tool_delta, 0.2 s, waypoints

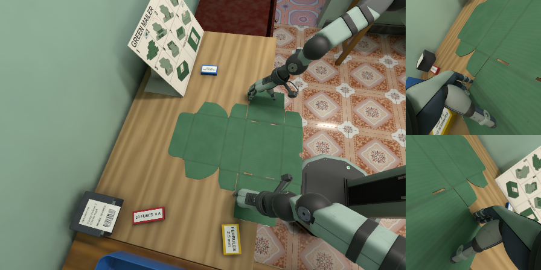R 198 691 462, 13 99 -3, -98 13 16, 81, tips 13 -11 103, 18 90 104, 3 88 106, -11 90 102. L 104 693 58, 13 99 -4, 94 -14 -30, 60, tips 13 11 103, 14 -87 105, 5 -37 63, -9 -34 56. Base. Camera 1510, -7 92 40, 100 7 0

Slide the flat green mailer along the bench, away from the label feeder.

R500504502501500501500t500500500i500499500m500502499 L500496502499500500501t500500500i499499500m500500500r500500501
